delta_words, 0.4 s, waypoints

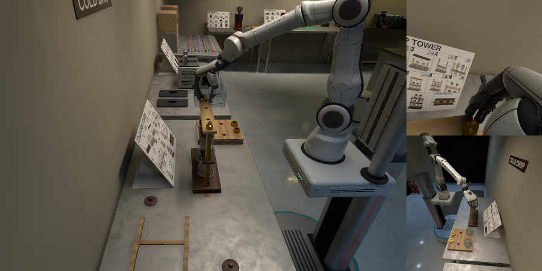R 24 490 1146, 1 100 1, -82 1 57, 37, tips 21 37 177, 34 95 178, 9 95 178, -14 57 94, -30 55 85. Base. Camera 840, 2 53 85, 100 -3 0

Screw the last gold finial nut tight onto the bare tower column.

R right 1 up 1 away 2 ccw 26t500500500i500501500m500500500r500500500l500500500 B500500500
